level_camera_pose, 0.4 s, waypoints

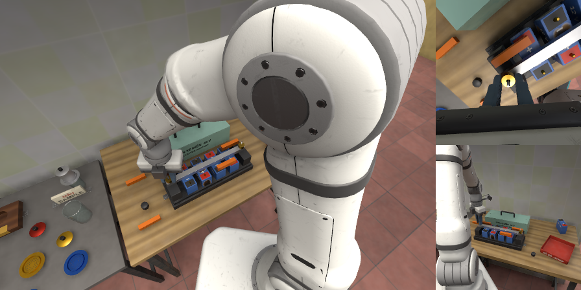R -151 550 294, 0 100 0, 100 0 0, 21. Base. Head 8 53. Camera 1410, 0 79 61, 100 0 0
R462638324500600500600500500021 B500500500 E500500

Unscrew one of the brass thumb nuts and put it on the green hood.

R462638324499600501562500578000 E499500
